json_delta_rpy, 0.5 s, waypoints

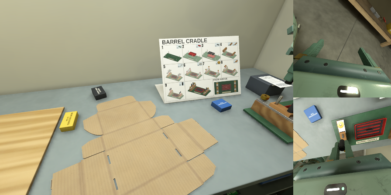R 499 -599 1042, 0 -1 -100, 0 -100 1, 17. L -113 357 384, -86 -8 -51, -27 91 31, 110. Base. Head -14 34. Camera 222 -22 1238, 80 -20 -56, -25 -97 0

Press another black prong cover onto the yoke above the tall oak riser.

{"right": {"position": {"x": -2.7, "y": -2.3, "z": -17.4}, "grip": 0.00}, "left": {"position": {"x": 0.1, "y": 0.3, "z": -0.3}}, "base": {"forward": 0.0, "left": -0.1, "turn_left": 0.0}}
